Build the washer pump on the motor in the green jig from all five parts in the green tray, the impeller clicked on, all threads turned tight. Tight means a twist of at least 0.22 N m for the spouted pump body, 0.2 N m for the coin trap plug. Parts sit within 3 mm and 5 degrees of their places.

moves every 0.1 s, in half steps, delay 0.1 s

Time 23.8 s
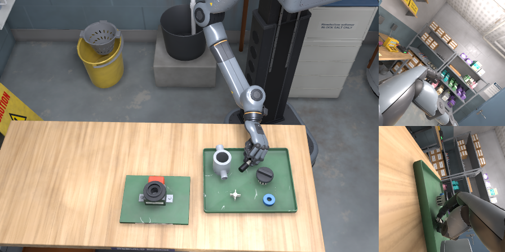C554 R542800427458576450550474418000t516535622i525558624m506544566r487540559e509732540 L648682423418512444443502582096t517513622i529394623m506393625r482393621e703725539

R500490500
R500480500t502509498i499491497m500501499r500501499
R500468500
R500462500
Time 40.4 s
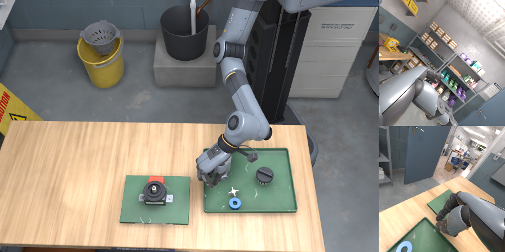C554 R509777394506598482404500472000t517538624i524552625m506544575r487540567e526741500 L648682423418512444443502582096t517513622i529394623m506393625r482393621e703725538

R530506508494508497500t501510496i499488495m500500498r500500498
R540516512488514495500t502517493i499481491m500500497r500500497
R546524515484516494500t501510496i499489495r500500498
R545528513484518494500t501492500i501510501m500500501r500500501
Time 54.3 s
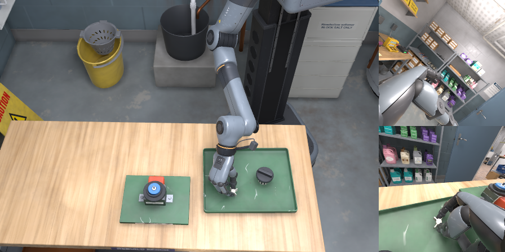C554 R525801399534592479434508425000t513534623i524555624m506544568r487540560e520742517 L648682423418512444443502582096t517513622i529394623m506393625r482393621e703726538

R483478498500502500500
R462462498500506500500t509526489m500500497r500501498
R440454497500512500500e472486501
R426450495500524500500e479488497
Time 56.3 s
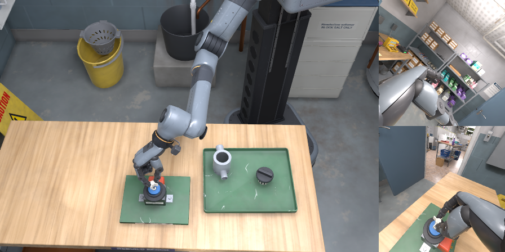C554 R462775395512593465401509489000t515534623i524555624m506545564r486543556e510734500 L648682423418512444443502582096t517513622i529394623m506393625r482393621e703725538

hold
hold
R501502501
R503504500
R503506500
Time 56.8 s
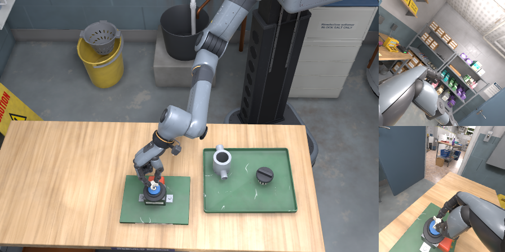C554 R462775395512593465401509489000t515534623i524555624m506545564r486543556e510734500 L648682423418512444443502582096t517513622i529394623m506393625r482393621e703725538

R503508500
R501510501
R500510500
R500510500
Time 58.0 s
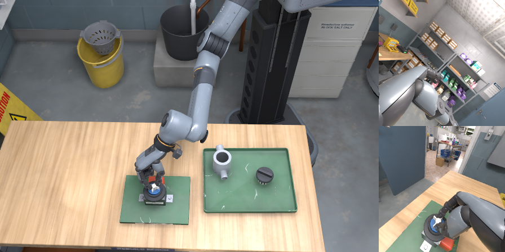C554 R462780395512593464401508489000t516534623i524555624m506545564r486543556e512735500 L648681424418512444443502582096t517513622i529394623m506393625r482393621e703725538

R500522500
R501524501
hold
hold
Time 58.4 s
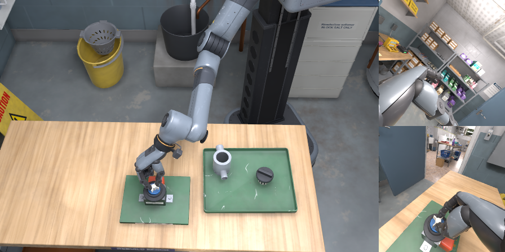C554 R462781395511593464401508489000t517534623i524555624m506545564r486543556e512735500 L648681424418512444443502582096t517513622i529394623m506393625r482393621e703725539

R503516500
R503510500t506520492i498480490e494498500
Rt502507498i499493497
R500512500t500499500i500501500
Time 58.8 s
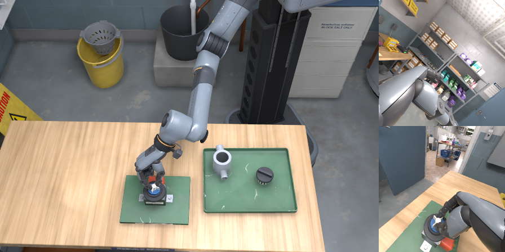C554 R462780395512593464401508489000t517533623i524556624m506545564r486543556e511735500 L648682423418512444443502582096t517513622i529394623m506393625r482393621e703725538

Rt500499500i500501500
Rt500498500i500501500
Rt500498500i500501500
Rt500495500i500506500m500500502r500499502
Rt500494500i501508500m500499506r500499505
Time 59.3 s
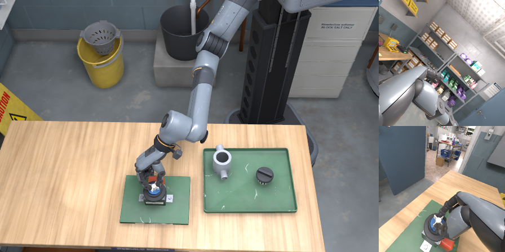C554 R462781395512593465401508489004t517531623i525558624m506545564r486543556e511734500 L648681423418512444443502582096t517513622i529394623m506393625r482393621e703725538

Rt500496501i501509501m500500506r500498506
Rt500500501i501509501m500500506r500498506
Ri501508501m500500505r500499505
Ri501507502m500500504r500500504
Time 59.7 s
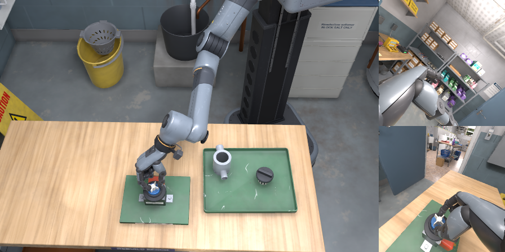C554 R463781395512593465401508489011t517527624i525565624m506544572r487540564e511734500 L648681423418512444443502582096t517513622i529394623m506393625r482393621e703725538

Rm500500503
Rt500505499i500501501
Rt501510497i500493498m500500498r500500498
Rt500499500i500496500m500500501r500500501
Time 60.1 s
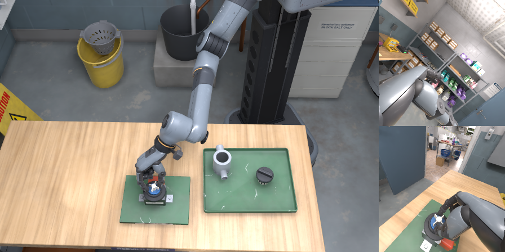C554 R463782395512593465401509489009t517530623i525567625m506544574r487540566e511734500 L648682423418512444443502582096t517513622i529394623m506393625r482393621e703725538

Ri500498500m500500501r500500501
R499496501
R500484500t499497500
R500470500t500499500i500501500
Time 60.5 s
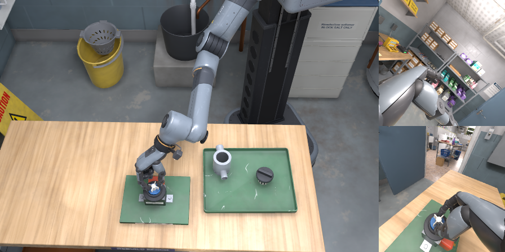C554 R462780395512593465401509489011t517527624i525565625m506544575r487540567e511734501 L648682423418512444443502582096t517513622i529394623m506393625r482393621e703725538

R500464500
R499472501t500505500i499496500
R496486502
Rt500505500i500495500
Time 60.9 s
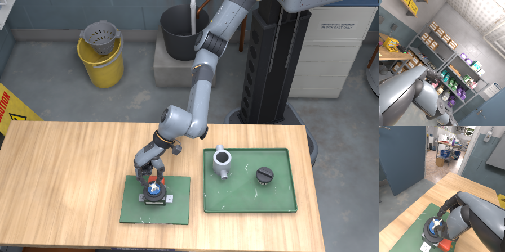C554 R462774395512593465401509489007t517530624i525562625m506544575r487540567e510734501 L648681423418512444443502582096t517513622i529394623m506393625r482393621e703725538

R497500500t500505500i499495500
Rt500504500i499495500
Rt500505500i500495500
Rt500505500i499495500
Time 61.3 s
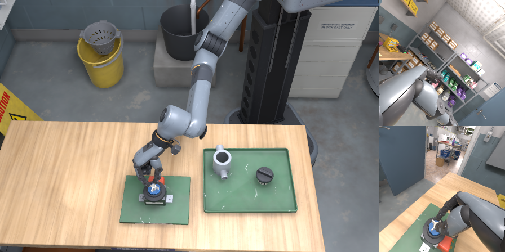C554 R462774395512593465401509489000t517535624i524557625m506544575r487540567e510734501 L648682423418512444443502582096t517513622i529394623m506393625r482393621e703725538

Rt500505500i499495500
Rt500505500i500495500
Rt500503499i499496499
Rt501511496i499487495m500500498r500500498
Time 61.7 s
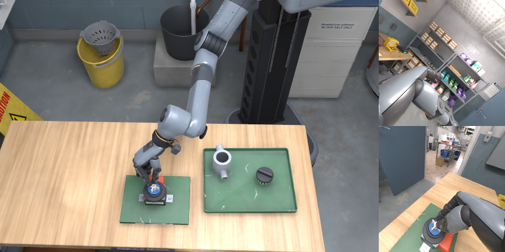C554 R462774395512593465401509489000t517540624i524551625m506544575r487540567e510734501 L648682423418512444443502582096t517513622i529394623m506393625r482393621e703725538

Rt501509497i499493497m500500497r500500497
Rt501505499i500498499m500500497r500500497
R500502500t501503500i500501501m500500497r500500497
R500506500i500502501m500500499r500501500
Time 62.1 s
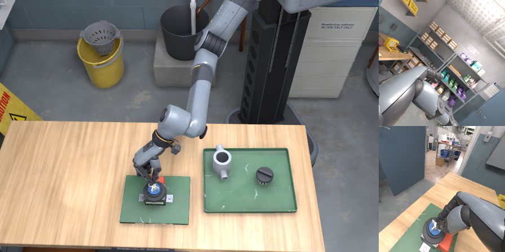C554 R462775395512593465401509489000t515539624i524549624m506544571r487540563e510734501 L648682423418512444443502582096t517513622i529394623m506393625r482393621e703725538

R500508500t501504499i500501500m500500502r500500502
R500508500t501504499i500498499r500500502
R500508500t501504499i500496499
R501510501t501507498i499493498m500500499r500500499
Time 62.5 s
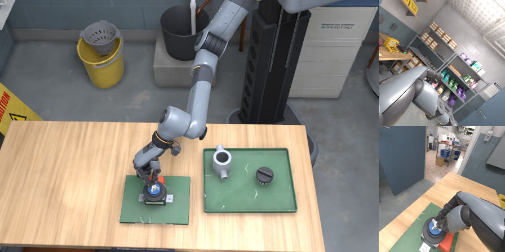C554 R462776395512593465401509489000t516541624i524552625m506544573r487540565e510734501 L648681423418512444443502582096t517513622i529394623m506393625r482393621e703725538

R501514501t502515495i499485494m500500497r500500498
R500518500t502512496i499488495r500500497
R499520499t502503499i500498499r500500499
R499524499t501499500i500503501m500500501r500500501
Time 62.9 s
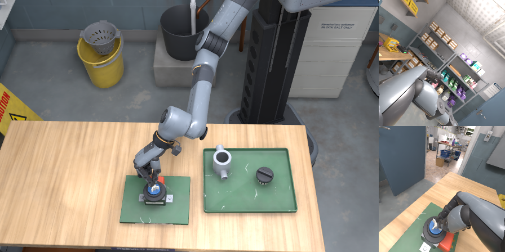C554 R462776395512593464401508489000t515541624i524548624m506544570r487540562e510734500 L648681424418512444443502582096t517513622i529394623m506393625r482393621e703725539

R500528500i500504501m500500503r500500503
R500530500t501505498i500498499
R500534500t501511496i499491496m500499500r500501500
R499538499t502514494i499488494m500500497r500500497
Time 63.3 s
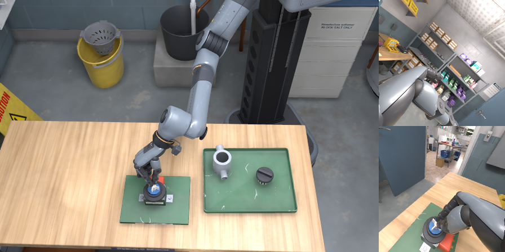C554 R462776395512593464401508489000t515541623i524549624m506544573r487541565e510734500 L648681424418512444443502582096t517513622i529394623m506393625r482393621e703725539

R497506497t501507497i500496498m500500497r500500497
Rt501504498i500499499m500500499r500500499
Rt503515494i499489494m500500499
Rt504523489i498479487m500500497r500501498
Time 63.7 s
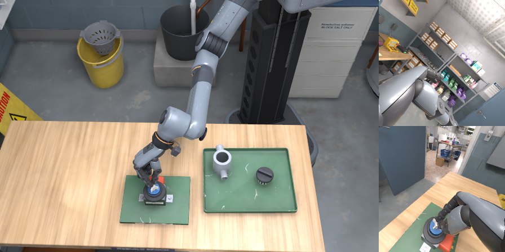C554 R462776395512593465401509489000t513542622i524548624m506544570r487541563e510734500 L648682423418512444443502582096t517513622i529394623m506393625r482393621e703725538

hold
Rt504517492i499483491m500500497r500500497
R501502499t503503499i500500501m500500497r500501497
R501490501t502495502i501508505m500500497
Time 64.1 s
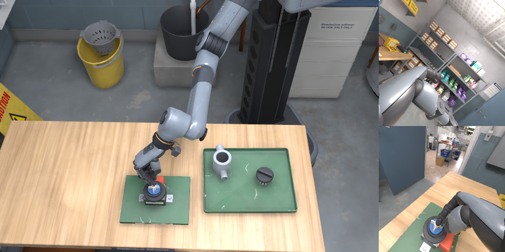C554 R462777395512593465401509489000t512550618i523541620m506545567r487542559e511734500 L648682423418512444443502582096t517513622i529394623m506393625r482393621e703725538

R501482501t502492503i501510505m500500497r500501497
R501478501t503502500i500499500m500500499r500499500
R500484500t505512495i499488493m500500501r500499501
Rt506518492i499484489m500500501r500500501
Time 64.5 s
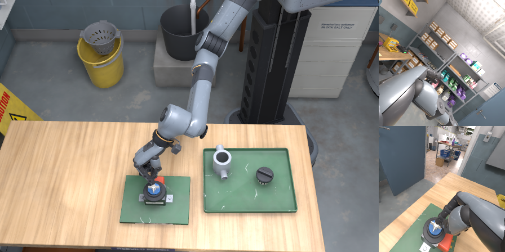C554 R462773395512593465401509489000t511548619i523543622m506545565r487542558e510734500 L648681423418512444443502582096t517513622i529394623m506393625r482393621e703725538

Ri499486491m500500499r500501499
R500500500t507515493i499489493
R501498501t507514494
Rt506509497i500495497m500500497r500501498
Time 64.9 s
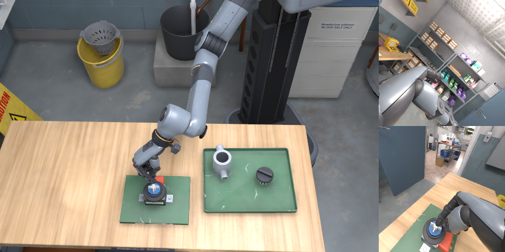C554 R462773395512593465401509489000t512552618i523538619m506545565r486543557e510734500 L648682423418512444443502582096t517513622i529394623m506393625r482393621e703725538

Rt504505499i500500499m500500498
Rt522513495i502523507m500497511r500498502
Rt538522486i505559506m500508543r501496529
Rt545531474i508585490m500553561r499527560
